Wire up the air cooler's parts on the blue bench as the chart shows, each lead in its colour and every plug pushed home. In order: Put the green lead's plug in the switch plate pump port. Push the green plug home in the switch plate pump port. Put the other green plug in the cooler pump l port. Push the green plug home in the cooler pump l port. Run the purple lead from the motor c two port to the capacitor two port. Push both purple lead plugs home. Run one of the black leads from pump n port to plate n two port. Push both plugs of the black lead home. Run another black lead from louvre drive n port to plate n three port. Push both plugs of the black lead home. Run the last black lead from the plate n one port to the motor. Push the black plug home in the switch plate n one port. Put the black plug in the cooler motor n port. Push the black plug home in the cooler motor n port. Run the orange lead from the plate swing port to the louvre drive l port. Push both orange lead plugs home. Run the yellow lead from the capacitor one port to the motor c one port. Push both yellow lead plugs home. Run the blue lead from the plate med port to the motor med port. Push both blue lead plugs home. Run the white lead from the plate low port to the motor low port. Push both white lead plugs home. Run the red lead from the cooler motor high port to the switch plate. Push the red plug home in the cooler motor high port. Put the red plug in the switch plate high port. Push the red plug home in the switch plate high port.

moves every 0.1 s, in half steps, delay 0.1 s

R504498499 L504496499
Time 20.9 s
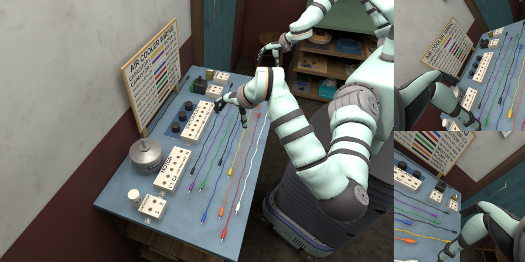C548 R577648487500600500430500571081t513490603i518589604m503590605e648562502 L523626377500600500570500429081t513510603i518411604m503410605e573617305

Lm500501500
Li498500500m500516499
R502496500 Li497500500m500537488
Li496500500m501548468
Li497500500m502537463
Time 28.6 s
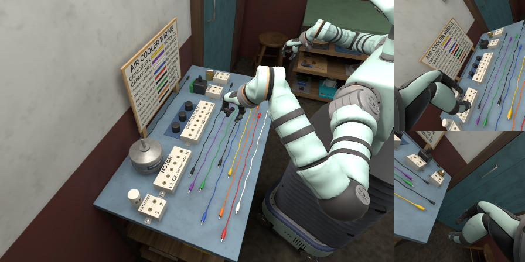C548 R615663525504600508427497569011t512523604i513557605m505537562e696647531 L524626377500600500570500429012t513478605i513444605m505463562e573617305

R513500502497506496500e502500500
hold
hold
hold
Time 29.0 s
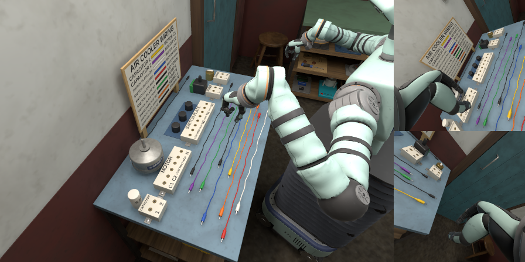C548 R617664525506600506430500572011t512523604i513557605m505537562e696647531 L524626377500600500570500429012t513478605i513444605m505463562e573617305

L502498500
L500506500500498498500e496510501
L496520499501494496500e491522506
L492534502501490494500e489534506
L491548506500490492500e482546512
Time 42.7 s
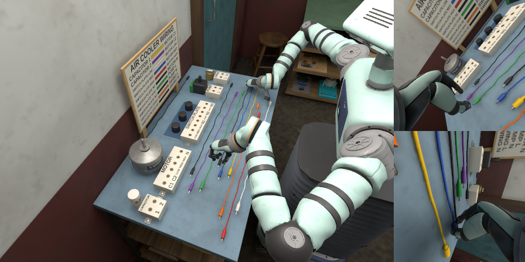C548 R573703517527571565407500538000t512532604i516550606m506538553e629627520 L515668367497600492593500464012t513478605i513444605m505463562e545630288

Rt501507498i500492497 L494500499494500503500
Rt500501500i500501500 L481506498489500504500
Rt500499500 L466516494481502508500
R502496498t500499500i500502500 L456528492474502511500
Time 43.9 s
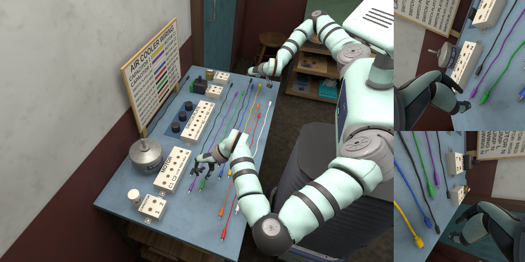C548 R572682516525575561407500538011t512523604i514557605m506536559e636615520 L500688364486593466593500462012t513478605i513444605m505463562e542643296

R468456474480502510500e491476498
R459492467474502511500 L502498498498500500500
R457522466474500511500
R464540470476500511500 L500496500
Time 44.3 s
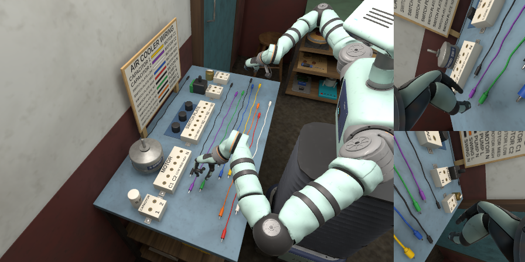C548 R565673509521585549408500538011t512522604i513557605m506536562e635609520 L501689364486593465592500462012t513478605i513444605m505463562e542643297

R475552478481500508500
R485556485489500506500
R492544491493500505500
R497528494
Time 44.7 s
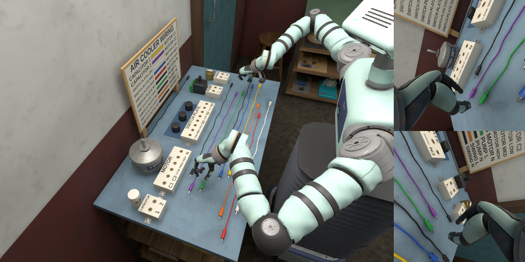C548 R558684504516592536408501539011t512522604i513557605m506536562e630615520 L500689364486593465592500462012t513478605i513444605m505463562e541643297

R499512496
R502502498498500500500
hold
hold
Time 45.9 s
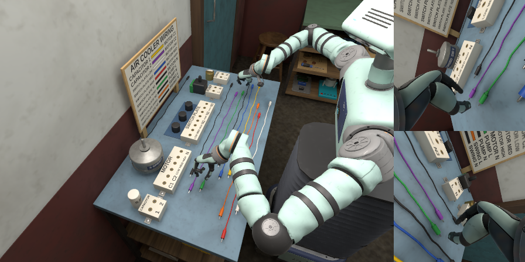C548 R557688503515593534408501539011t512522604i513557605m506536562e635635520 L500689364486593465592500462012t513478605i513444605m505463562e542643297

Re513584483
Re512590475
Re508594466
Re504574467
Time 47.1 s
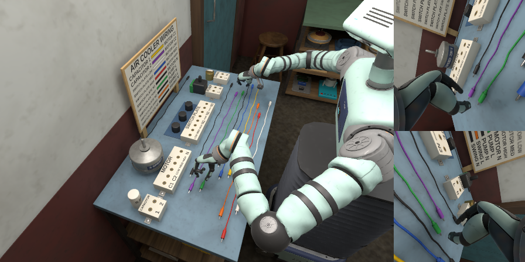C548 R557690503517590540408500539011t512522604i513557605m506536562e637659512 L501690364484590460592500462012t513478605i513444605m505463562e541644298

R499530494530498486500 L505530505470498512500
R501534494530500486500 L505534503470500514500
R501534494526500489500 L505536503474500513500
R501534496521500492500 L504536501479500508500
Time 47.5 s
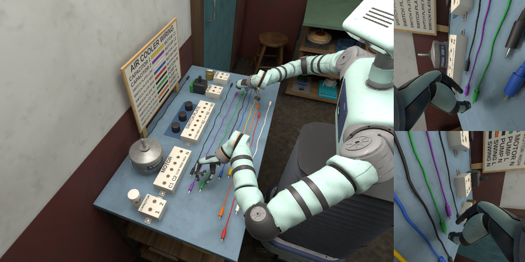C548 R557697503525577559408501538011t512522604i513557605m506536562e632665508 L501697365476577441593500463012t513478605i513444605m505463562e539651307

R502530498513500495500 L504530499487500505500
R502522498 L504522499494500503500
R502512498 L502512500
R502506498 L502506500
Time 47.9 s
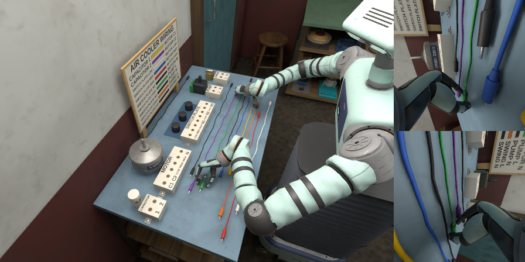C548 R557704503527571565408500538011t512522604i513556605m506536562e630669505 L501704365474571435593500463012t512478605i513444605m505463562e540657312

R502504500 L502504500500500500500
Le494496503
Rt502498501
hold
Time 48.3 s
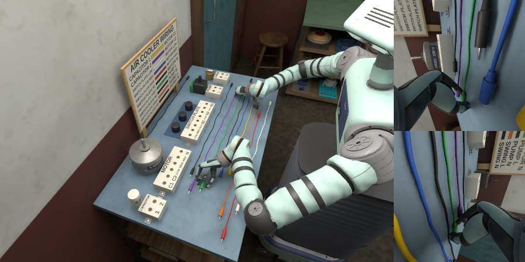C548 R557704503527571565408500538010t511523604i513556605m506536562e630669504 L501704365474571434593500463012t512478604i512443605m505463562e540657312

Rt503498501 Lt502500500
Li501500500
Rt504498501i500501501
hold
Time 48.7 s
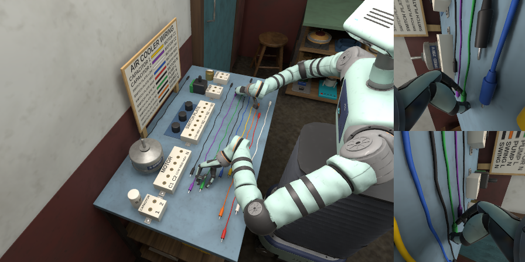C548 R557704503527571565408500538010t511523604i513556605m506536562e630669504 L501704365474571434593500463012t512478604i512444605m505463562e540657312

Rt503502500i500498500 Lt502496500i501503500
Rt502505500i500494500 Lt501495500i500505500
hold
R502502502t502506500i501494500 Lt501495500i501506500
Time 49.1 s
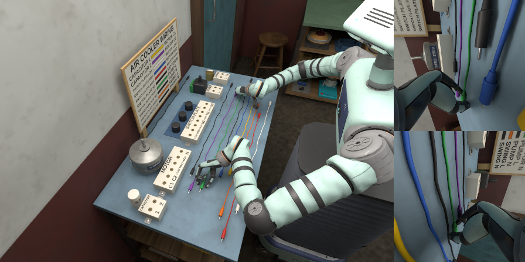C548 R557704503527571565408500538008t511524605i513553606m506536562e630669504 L501704365473571434593501463009t512475605i512444606m505463562e540657312

Rt502507500i501492500 Lt501495500i501507500
Rt502507499i501492499 Lt501495500i501508499
Rt502508500i501491499 Lt501495500i502509499
Rt502507500i502489498 Lt501495500i502511499
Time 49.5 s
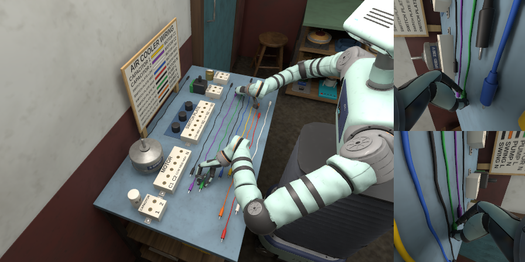C548 R557704503527571565408500538003t511528605i513551607m506536562e630669504 L501704365473571434593501463004t512471605i512446607m505463562e540657312

Rt502505499i501491498 Lt501495500
Rt503512496i503485495m500500499 Lt500499499
Rt503517494i503480493m500500497 Lt501494498i502512496m500500499
Rt504518494i504479492 Lt502489496i503516494m500500497
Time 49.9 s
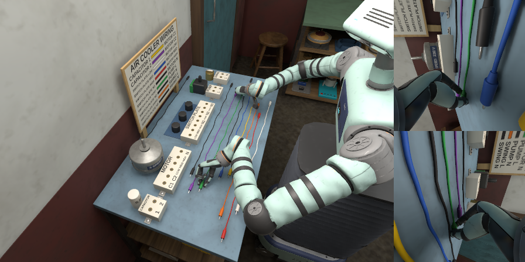C548 R557704503527571565408500538000t511529605i513549607m506536561e630669504 L501704365473571434593501463001t512469605i513448607m505463562e540657312

Rt503517494m500500497 Lt502486495i503519493
R503512495498498498500m500500497 Lt502486495m500500497
Lm500500497
hold
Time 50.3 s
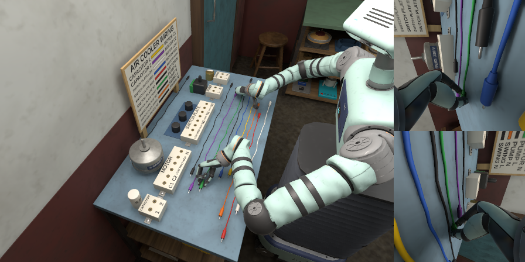C548 R557704503526570566407499538000t509529605i513547607m506536557e630669505 L501704365473571435593501463000t513468604i513449607m505463559e540657312

Rm500500497 Lm500500497
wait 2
Lm500500498
Rm500501499
hold
R502500500 L504502497m500500498
R504492497 L506494497
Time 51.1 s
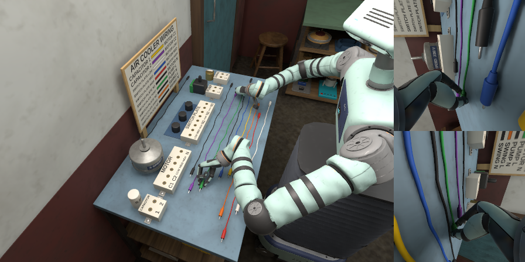C548 R557704503526571566407499538000t509530605i513547607m506537554e630669505 L501704365473571435593501463000t513468604i513449607m506463555e540657312

R505482495 L508482498
R505468493494500501500t504516495i503483494m500501499e499490506 L508468500506500497500
R502462491486498503500t504512497i502487496 L511462502513502493500t501490497i503514496m500499499
R500462490479496506500t504510497i502488496m500500501 L513462506520502488500t501494498i502510497
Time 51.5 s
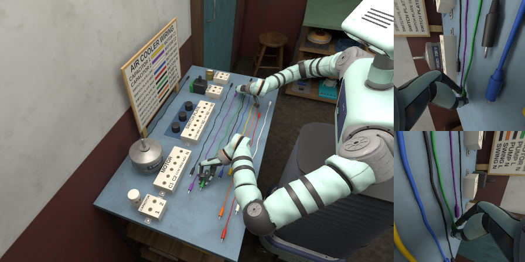C548 R557701502526572564407500538000t509529605i513547606m506537553e630668505 L502701365474572436593500463000t513469605i513450607m506463553e540656311

R500462490471496508500t504511497 L515464505526504485500m500500501
R498462488465496509500i502490497 L513464506529504482500t501492498
R496462489465496509500m500500501 L514464508531504482500t501489497i501510497
R495464493465494511500 L513462516531504482500t501491497i501509497
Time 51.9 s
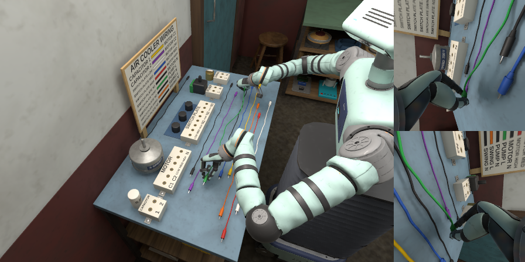C548 R557693499520585548406503534002t510526606i514544606m506537554e633664509 L505693367481585451592497460001t513470605i514451607m506462554e540650305

R495464495465494511500t503515496 L513462524533506483500t501489497i501510497
R492464502466494513500t503516496i501491497 L512464540534506485500t501488496i501512496
R489464506469492516500t503515496i500492497 L511464555534506487500t502487496i502513496m500500499
R488462511469492516500i501491497 L508462564535506489500t502486495i503515495
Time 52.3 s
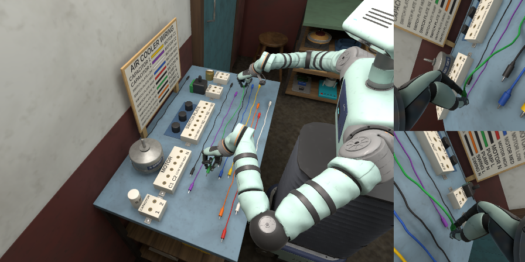C548 R554685498510597522404503528002t510527606i514545606m506538555e639658513 L508685376492597478589497455001t512470605i513450607m506462554e540646301

R488462511467492517500t504513496i501491497 L509462568535508491500t502485494i503516494
R488464511469492518500t503513497 L511464569535508491500t502484494
R486466511469492518500 L509466569535508491500t502486495
R485470507469492518500 L509470569535508491500
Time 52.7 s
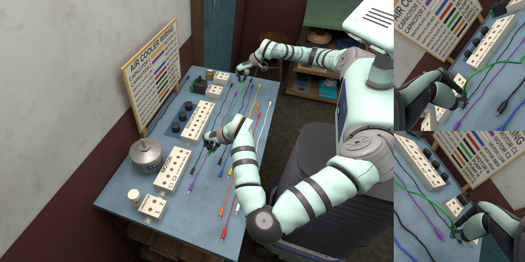C548 R551677499496600498402497522002t510526606i514545606m506538555e644657514 L510677392498600504586503450000t513469605i514451607m506462553e539648306

R484474503471490520500i501493498 L512474573535510493500
R482478500474488521500t504515496 L511478575536512497500
R481482498474486523500 L511484577536514497500
R481484498474486523500t504515495i502491497e490538478 L513486577536514497500
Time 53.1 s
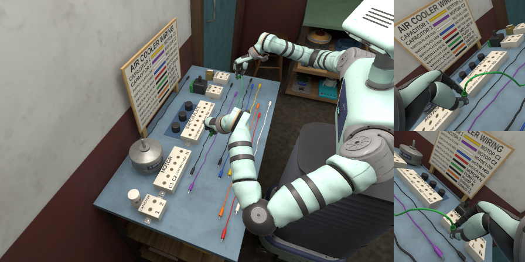C548 R547673499485596478402488516002t510527606i514545606m506538555e645660513 L512673407504596527583512446000t513469605i514451606m506462553e538653311

R481486498474486521500t504516495i502489496 L513486577535514499500
R479486496474486521500t503513497i501490497 L513486579535512499500
R479486496476486523500t503511497i501488496 L511488579535512499500
R475486497476488521500 L507488576534512497500
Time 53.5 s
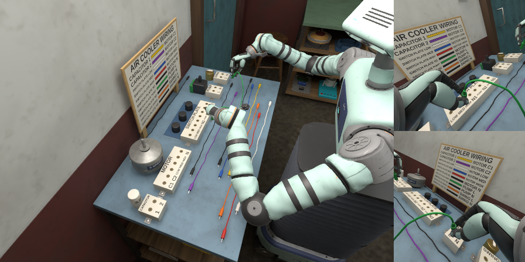C548 R541669498472584454404473508001t510529605i513548607m506538555e641668507 L514669428510585552577527442000t513469605i514451606m506462553e540663323

R467488500476490515500 L498490572529512494500
R452494505481492506500 L476496564520508490500
R437502512485494495500t502513496i502487496 L454504556509504486500t503485495
R430514518486498482500t502515495i502486495m500500499 L439516544498502480500
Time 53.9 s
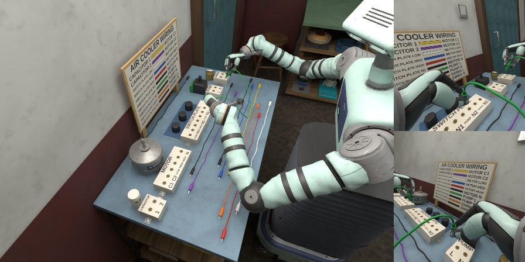C548 R533667498469573440406466506001t511529606i513547607m506538555e634670505 L512667443518574565574533442000t513469605i514451606m506462553e540664332

R434524519489502476500t503516495i503484495 L439528532491500475500
R452538513492502471500t503517494i503483494 L453540519489498474500
R471548508492502471500t504518494i503482493m500500499 L469550510488498472500
R484548503493502475500 L484550503489498476500
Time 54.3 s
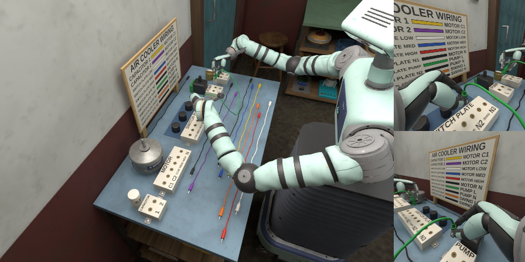C548 R520674502483571432402483507001t510529605i515547607m506538554e616662504 L500674451532572562578517440000t513470605i514451606m506462553e537657343

R492542502494502479500t505518494 L492542500492498481500
R498528500497500486500t506518494 L498528498494500489500
R502514498499500494500 L500514498497500494500t503487495i501513495
R502504498 L502504498t503488496i501512496
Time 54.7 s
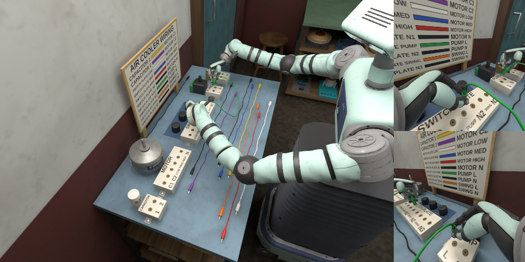C548 R517683503493569428400499508000t507530605i517546606m506538553e609659502 L498683452543569558580501440000t513470605i514451606m506462553e538657349

R502498498502502498500t508514496i499487495 Lt503492498i501508498
Rt508511498i498490497 Lt502492498m500500501
Rm500500501 Lt501491497
Rt507511497i501489497
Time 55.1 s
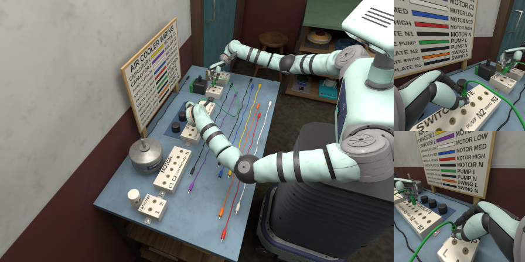C548 R517684503494569428400500509001t509529605i514547607m506538553e609659502 L498684452543569558580500440001t515470605i513450607m506462553e538657350

Rt504513496i501491497m500500502
L501496496
R503494495 L501496494
hold
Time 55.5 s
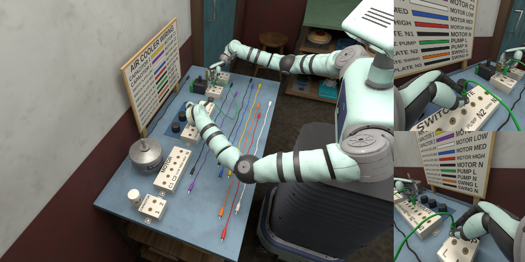C548 R517684503494569428400500509001t513529606i513548607m506538555e609659502 L498684452543569558580500440001t515469605i513450607m506462554e538657350

Rt500511497i502488497
hold
Lt500492498i501510497m500500501
hold
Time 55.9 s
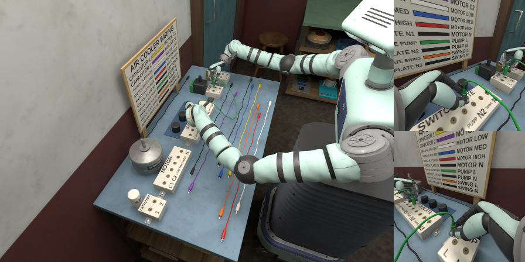C548 R517684503494569428400500509001t512528606i513547606m506538555e609660502 L497684451543569558580500440001t515469605i513450607m506462554e538657350

hold
Rt501514496
hold
R502500498 L506500497500500502500
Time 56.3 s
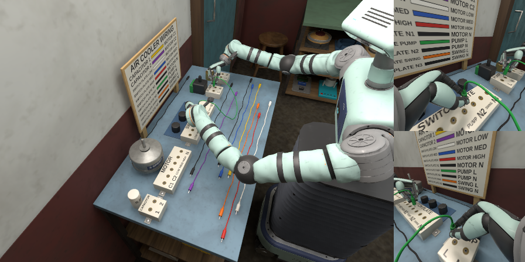C548 R517684503494569428400500509001t512528606i514546606m506538555e609660502 L497684451543569558580500440001t514470605i513450607m506462555e538657350

R502506498 L507508497503500507500
R502510498 L509512494504500509500
R502512498 L507514495504500509500t499491497
R502510498 L506510497
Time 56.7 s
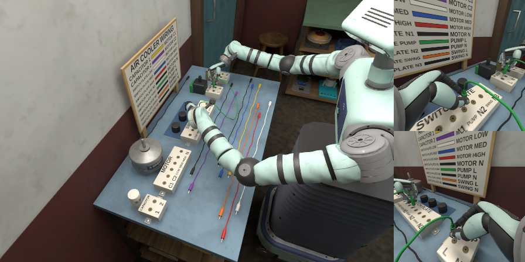C548 R517686503494569428400500509001t511528606i514546606m506538555e609660501 L498686451540570559580504440001t514470605i513450607m506462555e539659348

R501508496 L506510497
R503504495 L504506497
R504502497 L502504498
R502502498t501514496 L502502498
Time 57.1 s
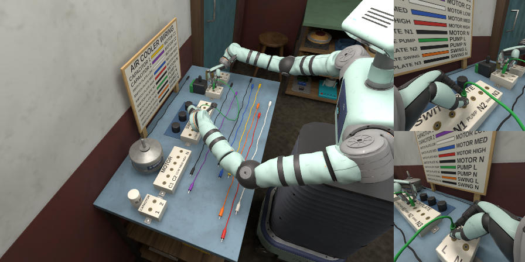C548 R517689503494569428400500509001t511528606i514546606m506538555e609661500 L499689451539571559580507440001t513470605i513450607m506462555e540661348

R502502498t501515495i502489496m500500499
Rt501517495i502488496 Lt501490497
Rt501518494i502487495m500500498 Lt501489496i502511496
Rt501520493i501486495 Lt501487496i502513496m500500499
